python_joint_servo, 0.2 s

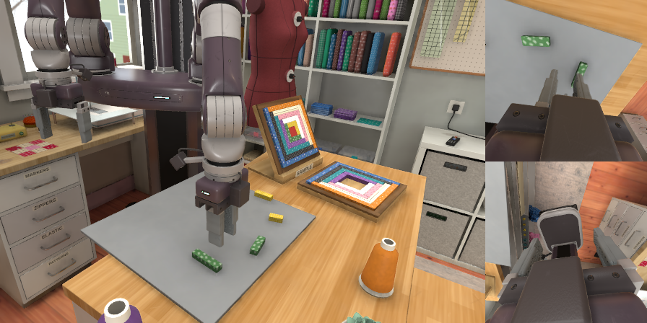R joints -18 2 45 107 0 27 18, 332 -104 861, 0 0 -100, 0 -100 0, 94. L joints 16 51 21 72 -1 36 51, 503 319 769, 0 2 -100, 91 -41 0, 31. Torso joints 639. Base. Camera 967 407 1130, -90 -11 -41, -15 99 5
right.servo_j([-0.314, 0.040, 0.779, 1.864, -0.003, 0.468, 0.316])
right.gripper.move(0.094)
left.servo_j([0.285, 0.887, 0.367, 1.262, -0.025, 0.628, 0.889])
left.gripper.move(0.031)
torso.move(0.639)
base.move(0.000, 0.000, 0.000)

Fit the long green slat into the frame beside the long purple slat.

right.servo_j([-0.314, 0.040, 0.779, 1.864, -0.002, 0.468, 0.315])
left.servo_j([0.239, 0.957, 0.333, 1.184, 0.004, 0.670, 0.824])
